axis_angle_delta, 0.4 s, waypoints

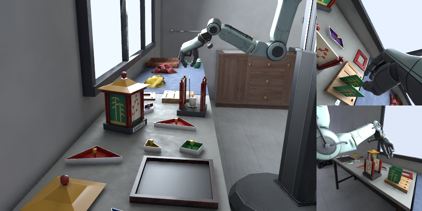R 543 -190 244, -11 -42 -90, 95 -31 3, 15, tips 19 39 149, 31 73 150, 8 73 150, -13 48 79. Base. Camera 943 1405 515, -13 -94 -30, -99 14 0

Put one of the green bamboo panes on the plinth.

position: 1.9 -6.9 -4.8; rotation: 0.08 0.40 0.91 3.0; gripper: 1.6; thumb: 0.0 0.0 0.0; index: 0.0 0.0 0.0; middle: 0.0 0.0 0.0; ring: 0.0 0.0 -0.1
base: 0.0 0.0 0.0
